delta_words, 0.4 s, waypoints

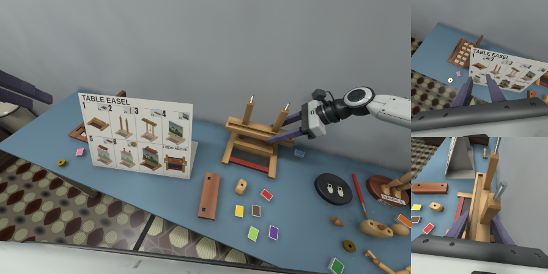R 261 470 400, -60 77 22, 35 0 94, 61. L -417 246 315, 4 88 48, 98 -14 17, 40. Base. Camera 607, 0 78 63, 100 0 0

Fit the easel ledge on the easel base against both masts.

R down 50 tipaway 0 close 10 L down 1 tipleft 1
